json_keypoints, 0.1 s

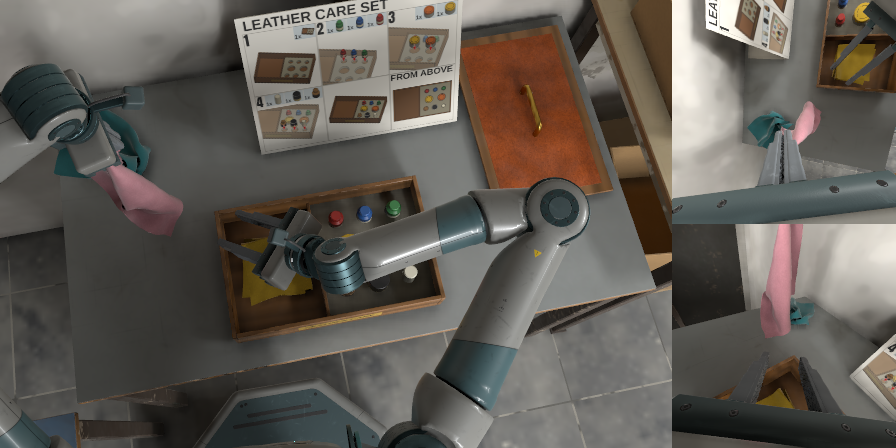R 506 -10 138, 50 65 -57, 79 -62 0, 50. L 607 135 352, 26 0 -97, -93 -26 -25, 2. Base. Camera 145 -124 1264, 29 -6 -95, -17 -99 1
{"right": {"points": [445.5, -88.1, 206.8, 478.2, 11.2, 138.1, 533.5, -32.0, 137.9]}, "left": {"points": [576.1, 134.7, 467.7, 596.6, 131.8, 349.0, 617.4, 137.6, 354.5]}, "base": [0.0, 0.0, 0.000]}

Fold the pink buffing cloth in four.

{"right": {"points": [445.6, -88.0, 206.7, 478.2, 11.2, 138.0, 533.6, -32.0, 137.8]}, "left": {"points": [576.2, 134.5, 467.8, 597.4, 131.9, 349.2, 616.8, 137.3, 354.4]}, "base": [0.1, 0.1, 0.000]}
